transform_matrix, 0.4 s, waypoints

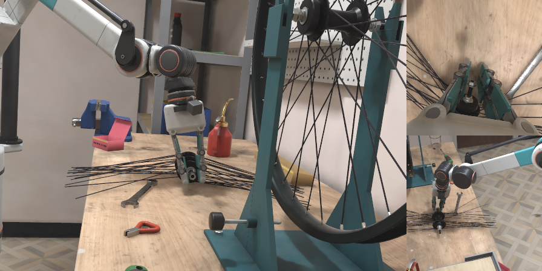R 797 113 42, 28 -1 -96, -75 -63 -22, 23. Camera 1303 -673 275, -52 84 -15, 84 54 10
matrix: 0.601 -0.747 0.283 0.797 -0.778 -0.628 -0.005 0.113 0.182 -0.217 -0.959 0.042; gripper: 0.023

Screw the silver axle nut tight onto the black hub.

matrix: 0.513 -0.430 0.743 0.792 -0.852 -0.359 0.380 0.109 0.104 -0.829 -0.550 0.038
